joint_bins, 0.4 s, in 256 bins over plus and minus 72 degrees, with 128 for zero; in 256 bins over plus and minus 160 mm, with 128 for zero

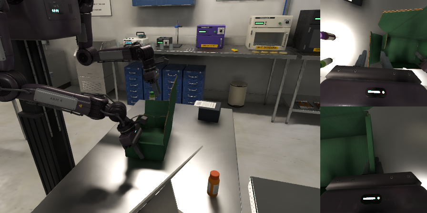R joints -1 9 -31 77 7 -49 23, 467 -104 20, 42 3 -91, 7 -100 0, 9. L joints -9 3 4 108 -40 -79 43, 449 201 173, 30 -5 -95, 8 -99 7, 41. Torso joints 939. Base. Camera 718 -722 544, -24 87 -42, 96 26 -1

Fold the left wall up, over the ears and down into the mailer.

128 128 128 128 128 128 128 10 136 114 157 119 87 132 139 107 128 128 128 128
